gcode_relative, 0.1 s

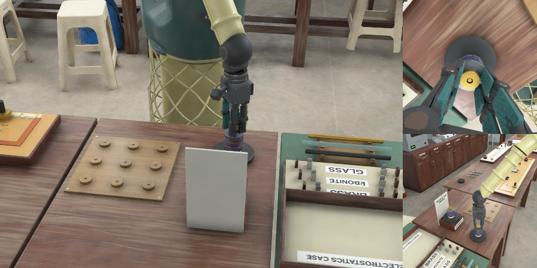R 755 -41 108, 1 0 -100, -97 -22 -1, 27. Base. Camera 1991 -373 935, -82 16 -56, 19 98 0

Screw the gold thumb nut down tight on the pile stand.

G91 G1 X0.0 Y0.0 Z0.0 A-0.1 B0.2 C-8.3 S18.1
